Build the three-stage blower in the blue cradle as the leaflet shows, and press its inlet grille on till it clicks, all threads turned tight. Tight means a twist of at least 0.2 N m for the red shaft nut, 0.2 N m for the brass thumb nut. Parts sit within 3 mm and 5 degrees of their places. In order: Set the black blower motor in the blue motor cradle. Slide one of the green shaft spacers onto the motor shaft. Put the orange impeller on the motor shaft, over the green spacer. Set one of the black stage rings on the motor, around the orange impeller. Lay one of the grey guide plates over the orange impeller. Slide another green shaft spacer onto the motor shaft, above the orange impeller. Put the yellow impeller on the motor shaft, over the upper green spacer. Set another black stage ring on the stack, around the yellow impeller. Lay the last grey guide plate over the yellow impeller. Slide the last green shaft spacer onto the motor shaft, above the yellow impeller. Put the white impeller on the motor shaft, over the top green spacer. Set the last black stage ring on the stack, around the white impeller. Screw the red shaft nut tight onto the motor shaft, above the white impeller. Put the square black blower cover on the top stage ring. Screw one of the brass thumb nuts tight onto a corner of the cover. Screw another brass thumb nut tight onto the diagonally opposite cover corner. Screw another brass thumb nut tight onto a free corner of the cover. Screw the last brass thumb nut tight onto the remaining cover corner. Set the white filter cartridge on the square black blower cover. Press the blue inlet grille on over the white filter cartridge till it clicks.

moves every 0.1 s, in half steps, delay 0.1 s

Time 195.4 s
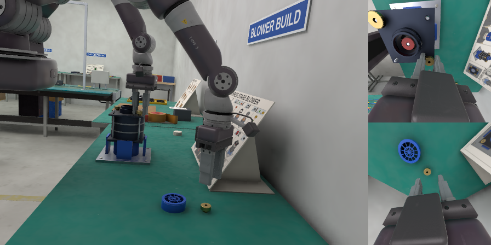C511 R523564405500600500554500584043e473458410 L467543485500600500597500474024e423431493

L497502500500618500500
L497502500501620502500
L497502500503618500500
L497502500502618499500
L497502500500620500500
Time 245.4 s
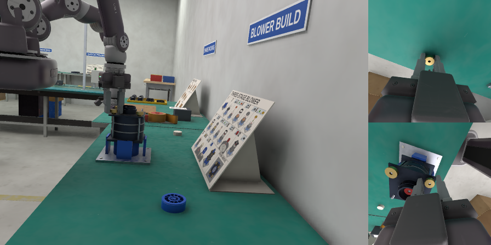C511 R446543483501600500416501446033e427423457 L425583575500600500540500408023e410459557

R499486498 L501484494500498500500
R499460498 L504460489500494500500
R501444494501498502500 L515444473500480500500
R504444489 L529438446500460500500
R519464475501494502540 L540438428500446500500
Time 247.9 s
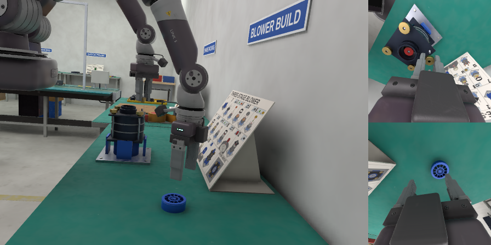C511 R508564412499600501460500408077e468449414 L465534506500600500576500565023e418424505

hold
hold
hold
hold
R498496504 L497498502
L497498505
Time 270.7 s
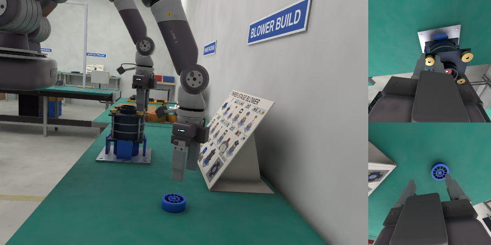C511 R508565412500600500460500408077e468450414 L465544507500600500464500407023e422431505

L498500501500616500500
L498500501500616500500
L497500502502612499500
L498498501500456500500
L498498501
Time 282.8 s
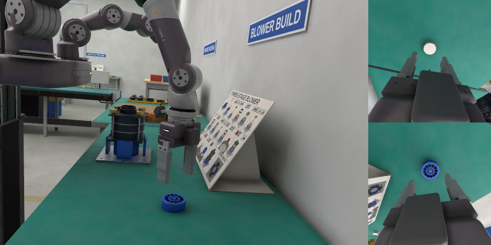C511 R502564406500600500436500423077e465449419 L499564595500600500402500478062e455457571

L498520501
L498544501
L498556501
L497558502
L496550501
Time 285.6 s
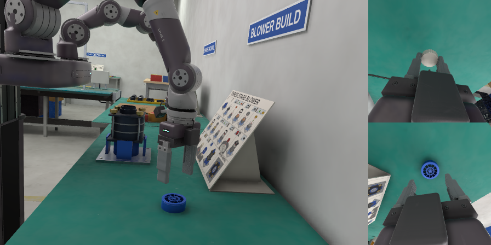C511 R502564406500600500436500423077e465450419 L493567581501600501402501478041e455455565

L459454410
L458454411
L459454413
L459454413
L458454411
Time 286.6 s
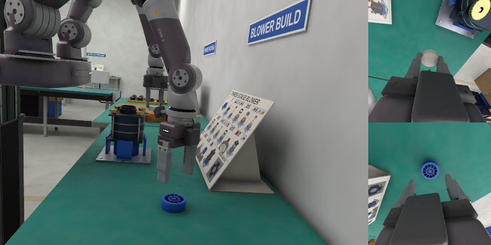C511 R502565405500600500436500423077e465450419 L472542534501600501402501478041e440424535

L459456410
L458462408
L457468407
L457476407
L458482411
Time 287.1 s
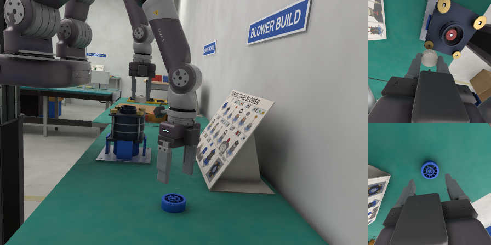C511 R502565405500600500436500423077e465450419 L461532509501600501402501478041e428415522

L464488426
L472494448
L485498474
hold
hold
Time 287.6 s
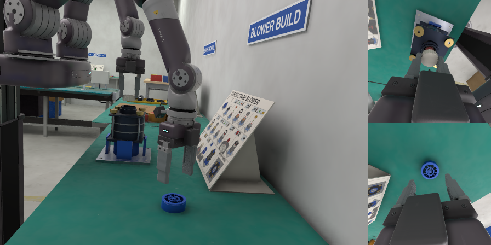C511 R502565405500600500436500423077e465450419 L455530495500600501402500478041e422414515

hold
hold
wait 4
L497502502
L497506502
L497508502
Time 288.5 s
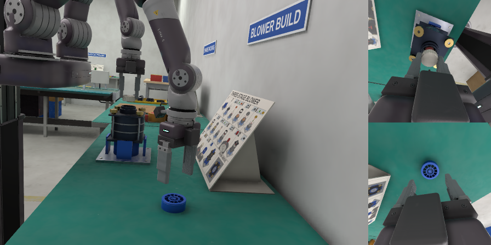C511 R502565405500600500436500423077e465450419 L455531495500600500402500478041e423414515

L497508502
L498508501
L500508503
L500508503
L497508502
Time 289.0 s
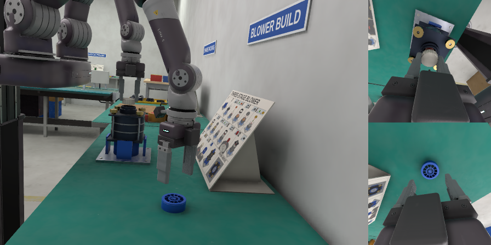C511 R502565405500600500436500423077e465450419 L455534495500600500402500478041e424416514

L497508502
L498508501
L498508501
L498508501
L498510501
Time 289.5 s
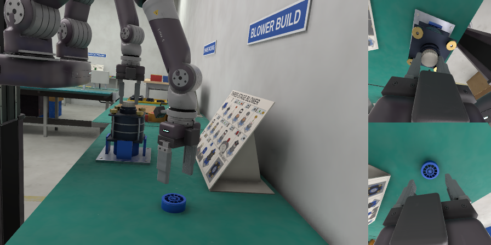C511 R502565405500600500436500423077e465450419 L455536495500600500402500478041e426417513

L497510502
L497506502
hold
hold
L498498501
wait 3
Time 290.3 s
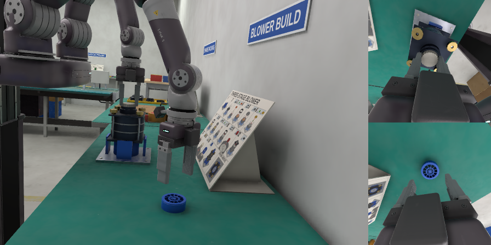C511 R503565405500600500436500423077e465450419 L455538495500600500402500478041e427418512

L497498502500500500513
hold
hold
hold
hold
R498514501 L498486504
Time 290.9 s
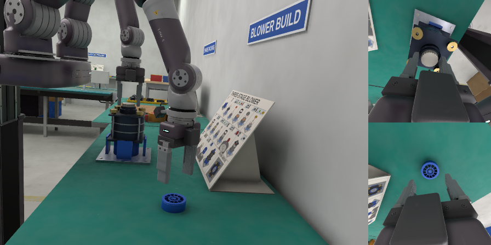C511 R502565405500600500436500423077e465450419 L455538495500600500402500478054e427418512

R499536498 L496468508500498500500
R499550496 L494466525500490500500
R499554496 L495474545500482500500
R500548500 L494486563500474500500
R498540501 L494494579500468500500
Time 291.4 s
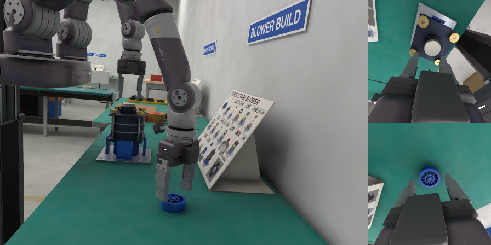C511 R503576404499600500436500423077e468458418 L455531502500600500405500469054e423414517

R498528501 L492498590500466500500
R498514501499500498460 L491500591500466500500
R498504501499500498460 L491500591503464500500
R497500502500500500460 L492500590503464500500
R498498501500500500490 L493500587503464500500
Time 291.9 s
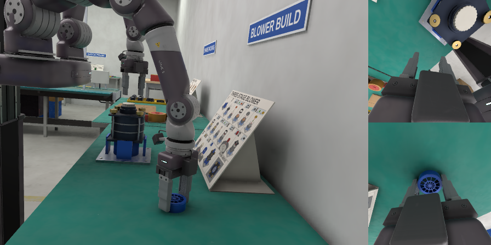C511 R503582404500600500436500423058e469465417 L453531525500600499420499441054e421411529

R498498501500500500490 L493500587503464500500
R498498501500500500490 L493498575503470500500
L493498556503478500500
L496500534503488500500
hold
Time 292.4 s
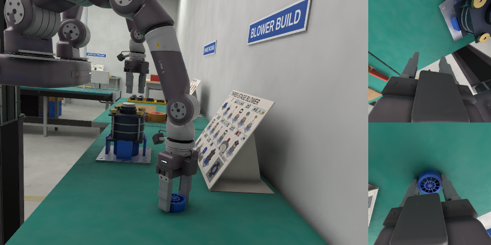C511 R503582405500600500436500423058e469465417 L452531544500600499438499422054e420411539

L498500504502498499500
hold
hold
R495482504
R492460509499498498500
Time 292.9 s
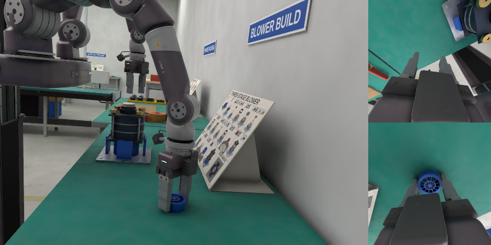C511 R503582405500600500436500423058e469465417 L452531544500600500439500421054e420411540

R482444529500492500500
R471442554501488502500 L496498501
R460444572501484502500
R456446580500482500500
R453448583501480502500
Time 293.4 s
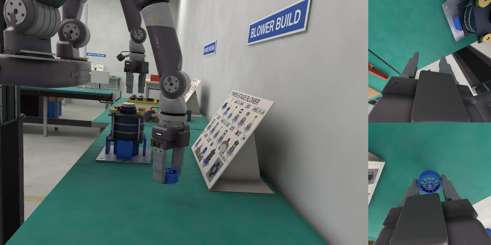C511 R496567417501600499444500417058e465450424 L452531544500600500439500421054e420411540

R453448583501480502500
R453448583501482502500
R453448583501482502500
R452448584501480502500
R453448583501480502500
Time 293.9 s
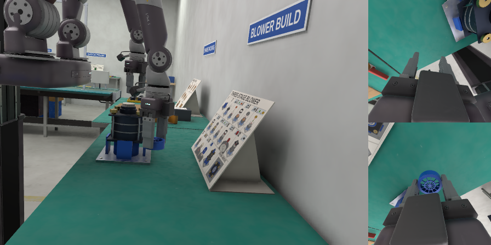C511 R485554439501600499459500409058e457434439 L452531544500600500439500421054e420411540

R455448582502480503500
R453448583502480503500
R455450582501482502500
R453448583501482502500
R453450583501480502500
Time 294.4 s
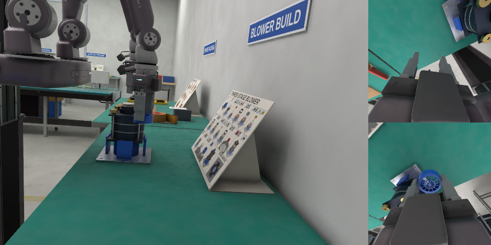C511 R473540462501600499476499403058e444421453 L452531545500600500439500421054e420411540

R453452583501480502500
R452460584502480503500
R453470586502480503500
R460482575501482502500
R468492556501486502500
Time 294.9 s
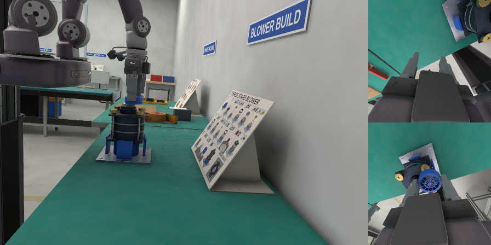C511 R461529485501600499494499400058e431414463 L452531545500600500439500421054e420411540

R480498533
hold
hold
R499498498
hold
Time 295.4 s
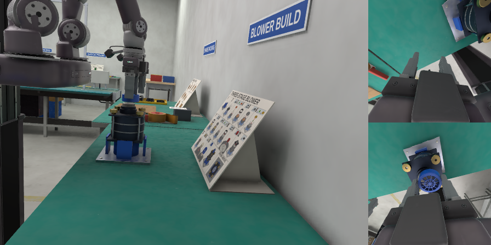C511 R458529491500600500498500400058e428414466 L452531545500600500439500421054e420411540

hold
hold
R499500498
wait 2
R494502505501500502500
R488504514502500503500
R486506518502498503500
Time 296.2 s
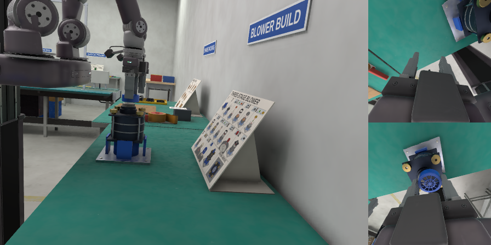C511 R458529491500600500498500400058e428414467 L452531545500600500439500421054e420411540

R490506516501498504500
R493504508
hold
hold
hold
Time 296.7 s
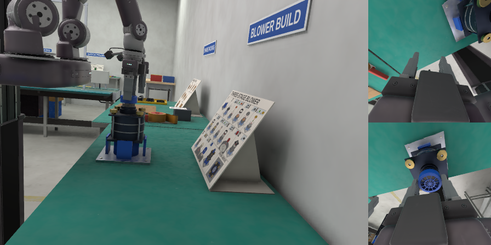C511 R456531495497600500499500400058e429415469 L452531545500600500439500421054e420411540

hold
hold
R500502500
R500506500500500497500
R499508498500500500500
R497508500
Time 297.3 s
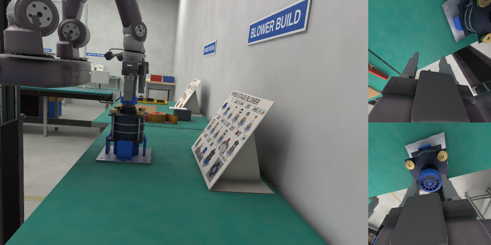C511 R456532495498600501499501400058e429416469 L452531545500600500439500421054e420411540

R497508500501500502500
R499508498
R499508498
R499508498
R499508498
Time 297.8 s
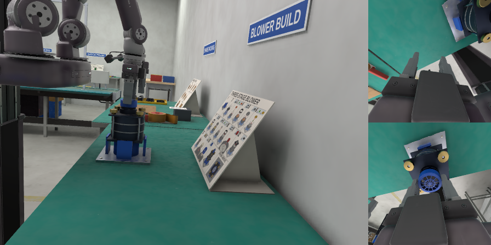C511 R456534495497600501499501400058e431417470 L452531545500600500439500421054e420411540

R499508498
R499508498
R499510498
R497512500
R499514498
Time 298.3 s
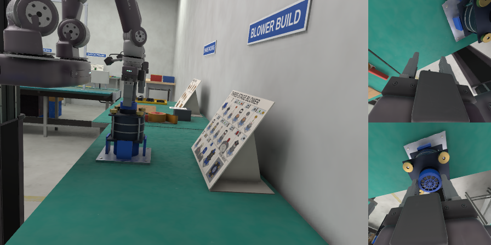C511 R456536495497600501499501400058e432418471 L451531545500600500439500421054e420411540

R499516498
hold
hold
R499508498
R499502498
R499496498
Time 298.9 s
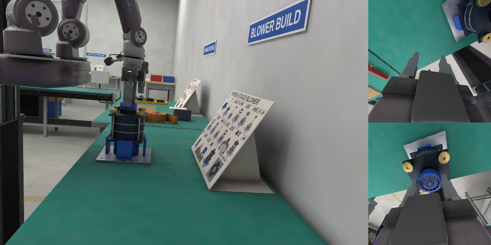C511 R456536495497600501499501400058e432419471 L451531545500600500439500421054e420411540

R499494498
R499492498
hold
hold
R499498498
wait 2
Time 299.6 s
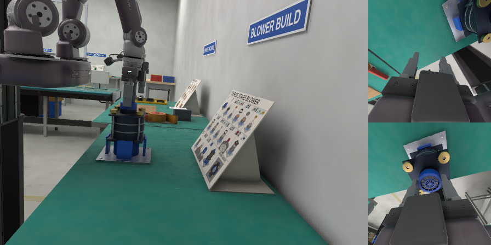C511 R456536495497600501499501400058e432419471 L452531545500600500439500421054e420411540

hold
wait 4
R499498498500500500510
hold
hold
R499500498
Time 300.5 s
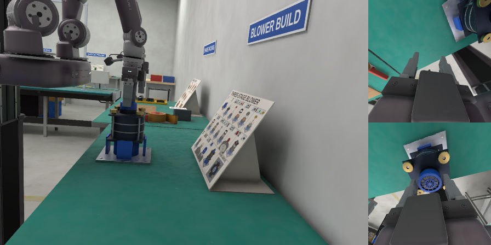C511 R456536495497600501499501400068e432419471 L452531545500600500439500421054e420411540

R499496498
R499478498499500498500
R500462497499502496500
R502462496499502496500
R508470491499502496500
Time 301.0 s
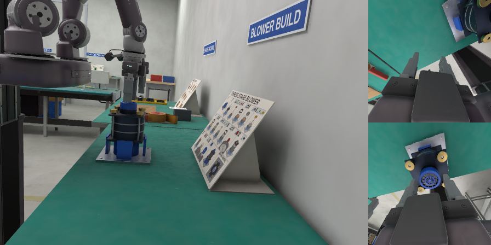C511 R456532495498600501499501400068e430416469 L452531545500600500439500421054e420411540

R519480479499506498500
R530490471500510500465
R537498466500510500500
R537506466499510498500
R529516472499510498500
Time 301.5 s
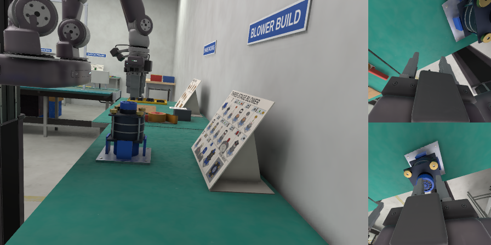C511 R464528488500600501492501400033e430414465 L452531545500600500439500421054e420411540

R518528481
R507538489500502500500
R502544496
R499544498
R497538500
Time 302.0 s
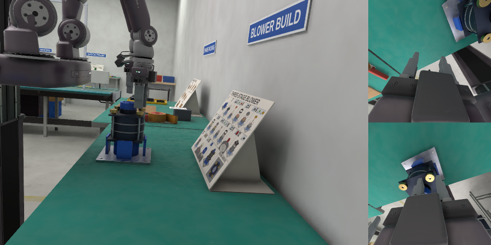C511 R468537485499600500488500401033e437419466 L452531545500600500439500421054e420411540

R497524500
R496512498
hold
hold
R499498498500500500467
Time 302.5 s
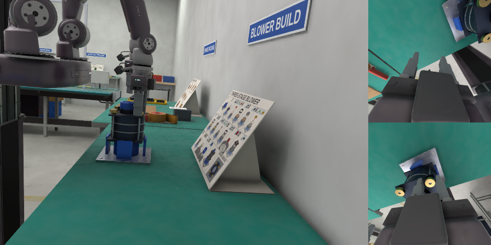C511 R467542485500600500488500401033e440423468 L452531545500600500439500421054e420411540

hold
hold
hold
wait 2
R498498501502534499500
R498498501500566497500
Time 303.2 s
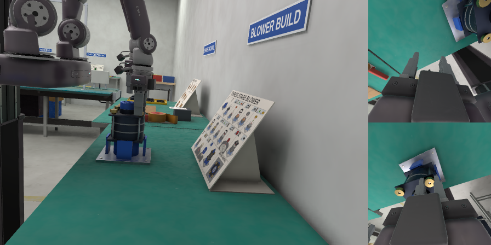C511 R467542484500600500485500401024e440423468 L452531545500600500439500421054e420411540

R498498501500576500500
R498498501500568500500
R500498500500550500500
R498498501502530499500
hold
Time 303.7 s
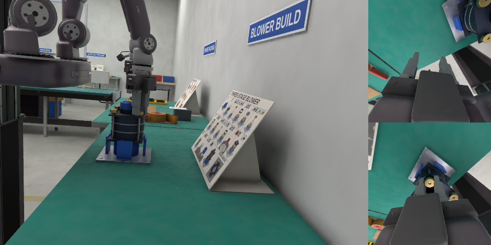C511 R467542485500600500435500424024e440423468 L452531545500600500439500421054e420411540

R497498500500504500500
hold
R499498498500502500500
R499498498500508500500
R499498498500532500500
R497498500500558500500
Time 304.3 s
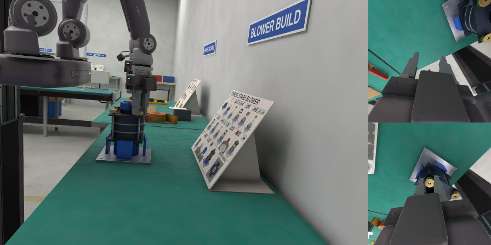C511 R467542485500600500429500430024e440423468 L452531545500600500439500421054e420411540

R497498500500556500500
R497498500499540498500
R499500498499520498500
R499500498500506500500
hold
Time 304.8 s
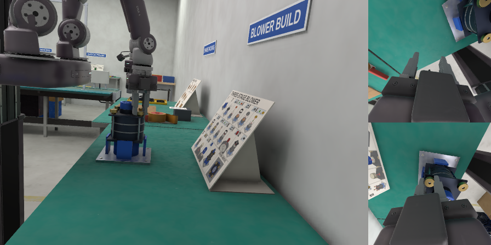C511 R467542485500600500409500459024e440423468 L452531545500600500439500421054e420411540

hold
R499500498500500500510
R499500498500500500508
R499494498
R497474500
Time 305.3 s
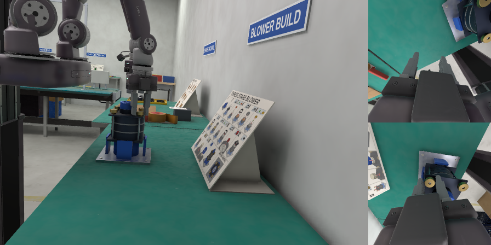C511 R468542485500600500409500460032e441423468 L452531545500600500439500421054e420411540

R498450497
R496438485500498500500
R495436471500496500500
R491448446500492500500
R487462419498488501500
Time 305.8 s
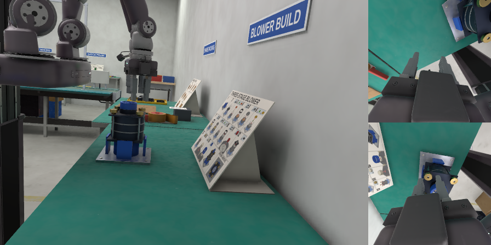C511 R467529480501600501410501457032e434415462 L452531545500600500439500421054e420411540

R484472403498486501500
R485472397498486501500
R485472397498486501500
R484474403497486500500
R488480423497488500500e482482471 Le499500498
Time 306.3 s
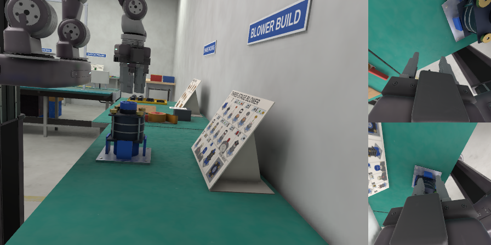C511 R463521455500600502416501446032e424407447 L452531544500600500439500421054e420411540

R489486445496492501500
R495494471496496501500
R497498490498498501500
hold
hold
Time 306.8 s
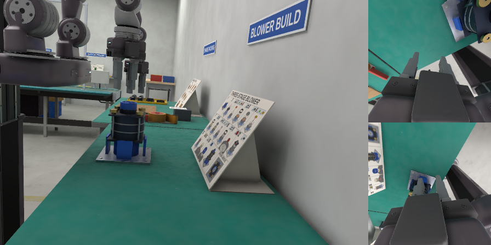C511 R461518445500600501419501442032e421404443 L452531544500600500439500421054e420411540

hold
hold
hold
hold
hold
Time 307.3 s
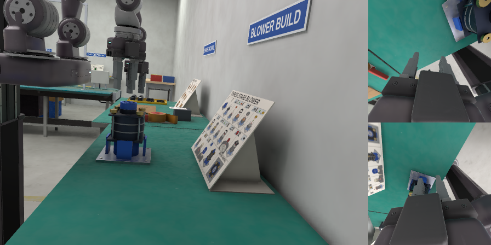C511 R461518445500600500419500442032e421404443 L452531544500600500439500421054e420411540

hold
hold
hold
hold
hold
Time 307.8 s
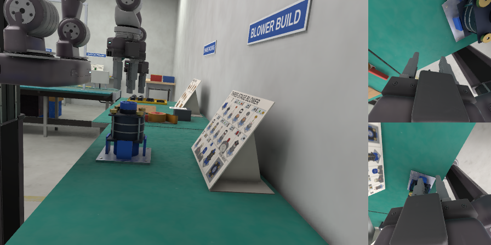C511 R461518445500600500419500442032e421404443 L452531544500600500439500421054e420411540

done
